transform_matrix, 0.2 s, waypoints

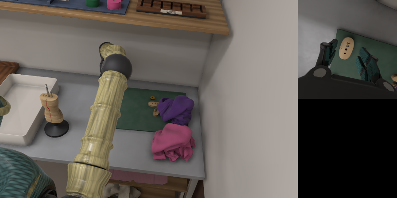R 970 -60 71, -1 0 -100, 8 -100 0, 64. Base. Camera -204 -415 1058, 74 6 -67, 15 -99 8
matrix: 0.996 0.085 -0.012 0.970 0.085 -0.996 0.003 -0.060 -0.011 -0.004 -1.000 0.071; gripper: 0.064
base: 0.000 0.000 0.000

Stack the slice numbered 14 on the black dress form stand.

matrix: 0.997 0.084 -0.002 0.976 0.084 -0.996 0.003 -0.059 -0.002 -0.003 -1.000 0.066
